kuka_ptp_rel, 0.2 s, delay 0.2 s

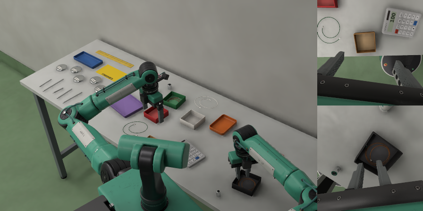R joints 90 3 -90 87 -91 90 -161, 534 120 72, 0 0 -100, 91 -42 0, 28. L joints -16 85 43 117 98 -116 26, 388 522 216, 0 0 -100, 0 -100 0, 110. Torso joints 577. Base. Camera -327 -690 1366, 41 67 -62, 82 -57 -8

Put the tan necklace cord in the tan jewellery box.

R: PTP_REL {A1 -1.44, A2 -0.32, A3 -1.25, A4 -0.50, A5 -1.30, A6 -1.28, A7 -0.34}
L: PTP_REL {A1 0.01, A2 -0.05, A3 0.03, A4 0.02, A5 -0.02, A6 -0.04, A7 -0.01}
